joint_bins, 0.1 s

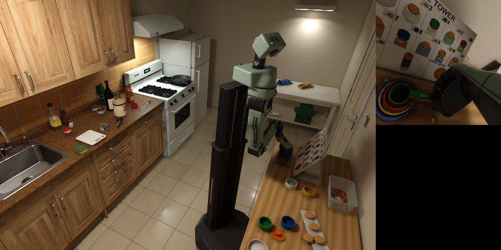R joints -111 9 93 -38 -107 93, 42 453 948, 0 1 -100, 99 13 0, 23, tips 19 34 149, 32 75 150, 8 77 150, -14 52 68. Torso joints 821. Base. Camera 883 -957 2085, -73 44 -52, 51 86 1

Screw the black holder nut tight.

128 129 127 128 127 128 52 128 128 128 128 129 128 128 128 128 128 128 128 128 128 128 128
